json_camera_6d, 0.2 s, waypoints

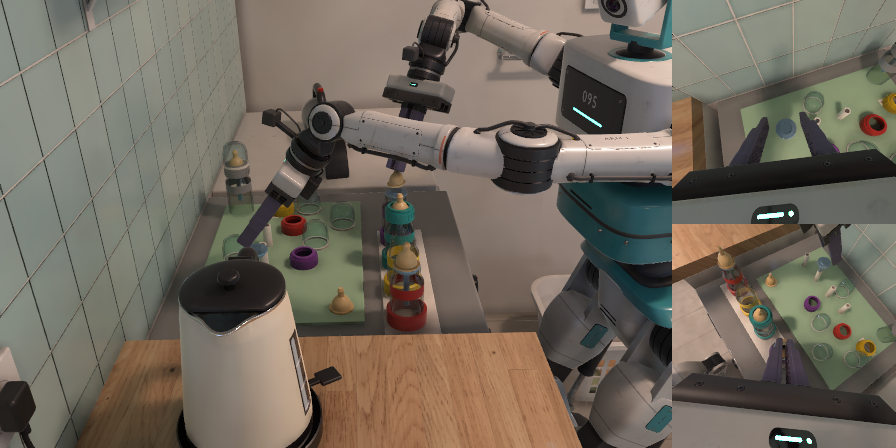R 117 -116 1279, -29 95 8, -75 -28 60, 7. L -148 11 1169, -55 67 50, 20 -47 86, 58. Base. Camera 679, -4 -88 -47
{"right": {"position": [0.117, -0.116, 1.279], "rotation": [-0.591, -0.114, -0.798, -0.752, -0.279, 0.597], "gripper": 0.007}, "left": {"position": [-0.148, 0.011, 1.169], "rotation": [-0.808, -0.577, -0.124, 0.205, -0.471, 0.858], "gripper": 0.058}, "base": [0.000, 0.000, 0.000]}

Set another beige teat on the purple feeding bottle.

{"right": {"position": [0.117, -0.112, 1.282], "rotation": [-0.590, -0.113, -0.799, -0.753, -0.279, 0.596], "gripper": 0.006}, "left": {"position": [-0.147, 0.019, 1.173], "rotation": [-0.807, -0.578, -0.125, 0.203, -0.470, 0.859], "gripper": 0.058}, "base": [0.000, 0.000, 0.000]}
